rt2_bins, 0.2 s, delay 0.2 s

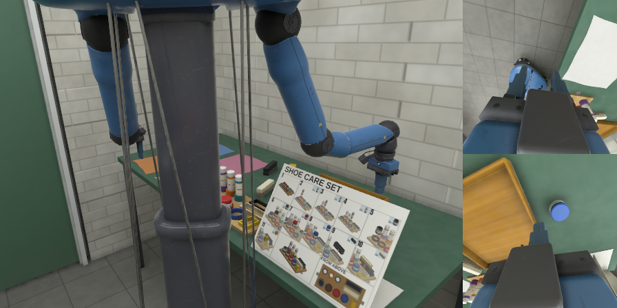R 311 -623 124, 1 0 -100, -88 -48 -1, 0. L 564 347 182, 0 0 -100, 62 -78 0, 51. Base. Camera -823 -110 680, 94 2 -33, 1 -100 -3

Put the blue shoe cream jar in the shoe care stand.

0 116 122 120 128 128 121 91 128 128 128 128 128 128 117 128 128 128
